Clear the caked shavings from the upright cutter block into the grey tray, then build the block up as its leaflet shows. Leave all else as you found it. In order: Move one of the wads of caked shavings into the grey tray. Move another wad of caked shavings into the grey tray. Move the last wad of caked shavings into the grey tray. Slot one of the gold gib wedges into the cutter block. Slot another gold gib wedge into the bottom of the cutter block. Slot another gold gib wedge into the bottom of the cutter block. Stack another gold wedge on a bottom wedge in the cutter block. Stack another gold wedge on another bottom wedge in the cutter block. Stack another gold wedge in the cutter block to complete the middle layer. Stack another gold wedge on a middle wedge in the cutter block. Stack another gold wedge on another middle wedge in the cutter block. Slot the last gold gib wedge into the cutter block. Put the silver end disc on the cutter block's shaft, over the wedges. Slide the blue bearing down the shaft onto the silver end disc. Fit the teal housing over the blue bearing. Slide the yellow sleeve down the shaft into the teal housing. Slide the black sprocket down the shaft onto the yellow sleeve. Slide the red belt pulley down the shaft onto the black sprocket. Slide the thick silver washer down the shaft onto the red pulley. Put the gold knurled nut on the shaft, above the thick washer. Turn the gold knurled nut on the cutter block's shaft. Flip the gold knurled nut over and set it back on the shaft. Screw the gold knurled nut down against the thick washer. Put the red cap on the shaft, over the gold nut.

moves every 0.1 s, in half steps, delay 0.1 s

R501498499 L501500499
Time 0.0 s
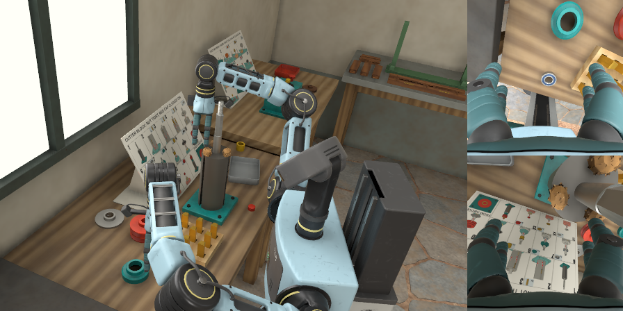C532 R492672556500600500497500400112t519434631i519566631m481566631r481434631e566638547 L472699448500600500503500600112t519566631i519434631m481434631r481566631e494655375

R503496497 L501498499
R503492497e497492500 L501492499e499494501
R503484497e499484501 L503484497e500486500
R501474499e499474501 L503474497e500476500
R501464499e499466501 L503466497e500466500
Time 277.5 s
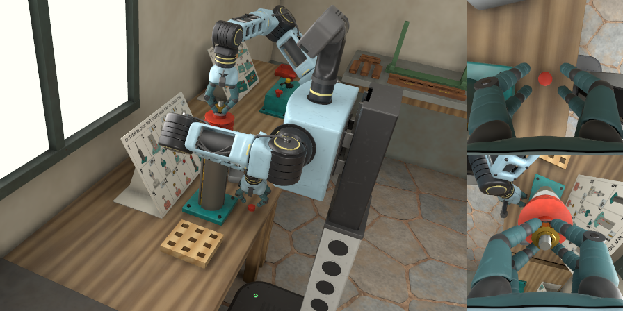C532 R505642542500600500400501509011t520488630i519515630m481515630r481485630e548592604 L541726542512591540596500471039t519527631i519473631m481472631r481527631e479636486

R502500499500554500500
R502498499501554502500
R502498499501554502500
R501498497500554500500
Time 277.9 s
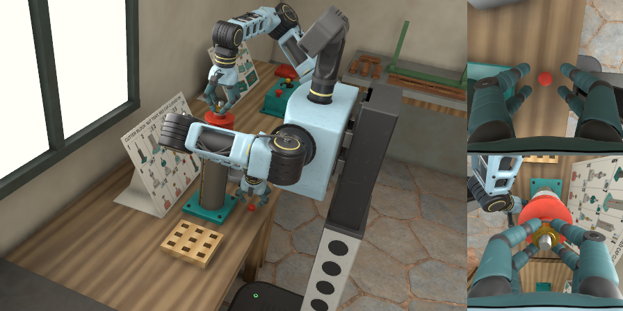C532 R505642542501600499406501535011t520488630i519515630m481515630r481485630e549589604 L541726542512591540596500471039t519527631i519473631m481472631r481527631e479636486

R502498499500554500500
R502500499500554500500e511482491
R502498499500554500500
R501498497500554500500
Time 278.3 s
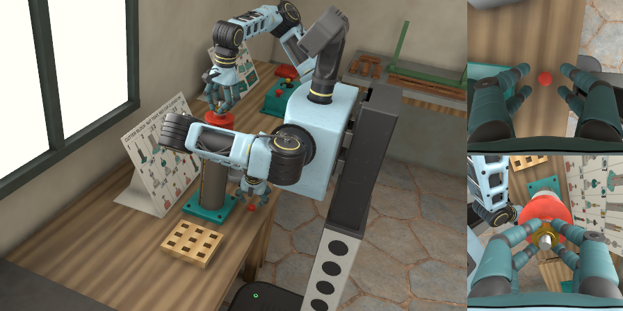C532 R505642542500600500423500564011t520488630i519515630m481515630r481485630e551587603 L541726542512591540596500471039t519527631i519473631m481472631r481527631e479636486

R502498499500554500500t498519491i501469482m501468481r501532481
R502500499500554500500
R502498499500554500500
R501498497500554500500
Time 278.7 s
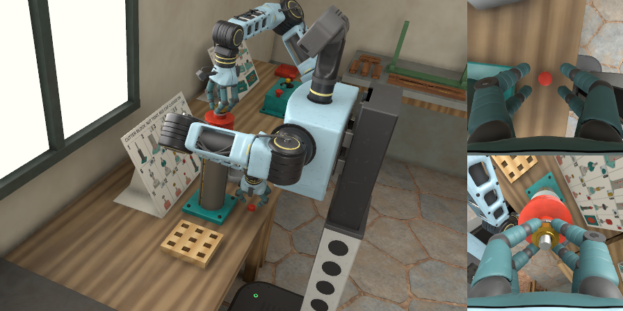C532 R505642542500600499445501584011t519488630i519515630m481515630r481485630e553585601 L541726542512591540596500471039t519527631i519473631m481472631r481527631e479636486

R502498499500554500500e512482486
R502498499501554502500
R502498499500554500500
R502498499500554500500
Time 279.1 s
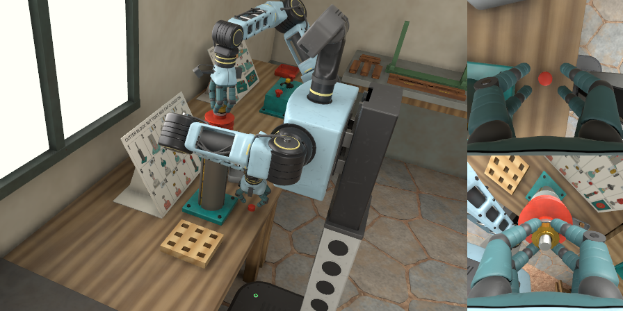C532 R505642542500600499472501596011t519488630i519515630m481515630r481485630e554582600 L541726542512591540596500471039t519527631i519473631m481472631r481527631e479636486

R502498499500554500500
R501498497502554499500i501469482m501468481r501532481
R501498497502554499500i501469481m501468480r501532481
R504500498500554500500i501469481m501468480r501532481e512482482
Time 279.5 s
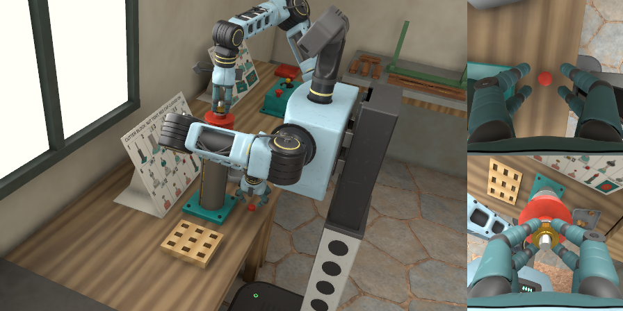C532 R505641542500600499502501600011t519488630i519515630m481515630r481485630e556580598 L541726542512591540596500471039t519527631i519473631m481472631r481527631e479636486

R504500498501554502500i501469481m501468480r501532481
R504498498501552502500i501469482m501468481r501532482
R502498499500538500500i501469482m501468481r501532481
R502498499i501469482m501468481r501532481
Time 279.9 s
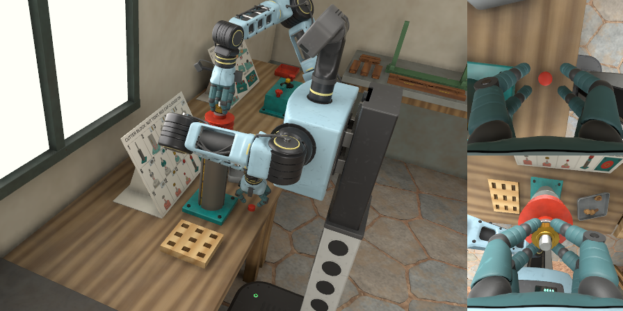C532 R505642541500600500531500595011t519488630i519515630m481515630r481485631e558577596 L541726542512591540596500471039t519527631i519473631m481472631r481527631e479636486

R502498499500508500500i501469482m501468481r501532481
Ri501469482m501468481r501532482
Ri501469482m501468481r501532482
Ri501469482m501468480r501532481
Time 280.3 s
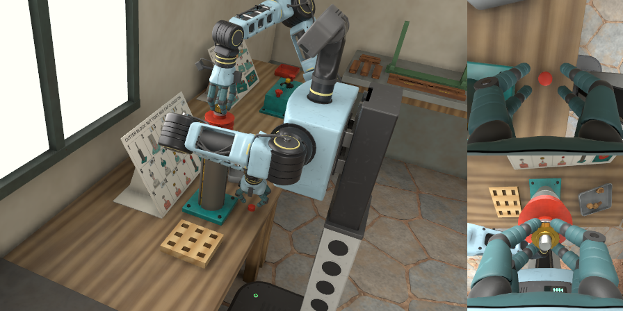C532 R505642542500600500540500592011t519488630i519515630m481515630r481485631e559577595 L541726542512591540596500471039t519527631i519473631m481472631r481527631e479636486

R501498497500498500500t499515493i501476487m501475486r501525487
R501500497500494500500t500505498i500491497m500491497r500509497
R502500499500488500500t500499500i500501500m500501500r500499500
R502500499500482500500t500497500i500503500m500503500r500497500
R502498499500474500500t500496500i500504500m500505500r500495500
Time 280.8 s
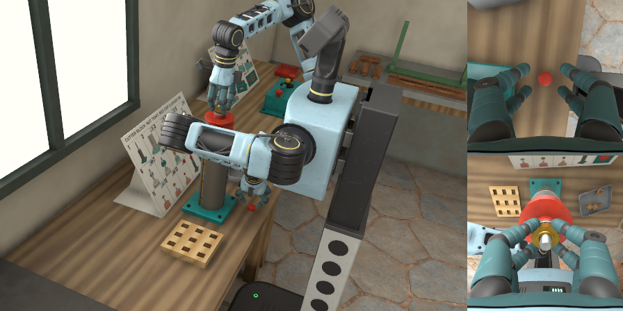C532 R505642542500600500538500593014t520486630i519516630m481516631r481484631e559577595 L541726542512591540596500471039t519527631i519473631m481472631r481527631e479636486

R502498499500454500500t499489500i500510500m500510500r500490500
R502498499500432500500t499488500i500511500m500510500r500490500
R502500499500402500500t499492500i500506500m500506500r500494500e481526521
R502500499500380500500t500498500m500501500r500498500
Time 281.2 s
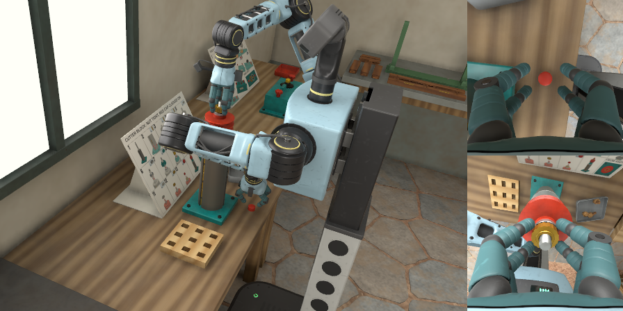C532 R505641542500600500517500599031t519477631i519524631m481525631r481476631e557579597 L541726542512591540596500471039t519527631i519473631m481472631r481527631e479636486

R502500499500364500500i500499500
R502498499500358500500r500501500e470540526
R502500499500354500500
R502500499500354500500e474538520
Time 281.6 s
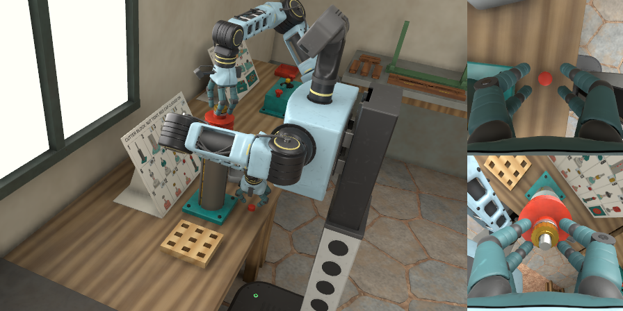C532 R505641542500600500450500587036t519474631i519526631m481526631r481474631e553584601 L541726542512591540596500471039t519527631i519473631m481472631r481527631e479636486

R502500499500354500500
R501500497500354500500
R501500497500354500500e473538514
R502500499500354500500
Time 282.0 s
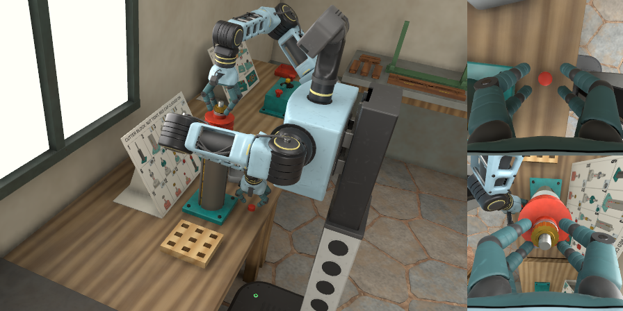C532 R505641542500600500403500524035t519475631i519526631m481526631r481474631e548590604 L541726542512591540596500471039t519527631i519473631m481472631r481527631e479636486

R502500499500354500500
R502500499500354500500e477536508
R502500499499354498500
R502500499500354500500
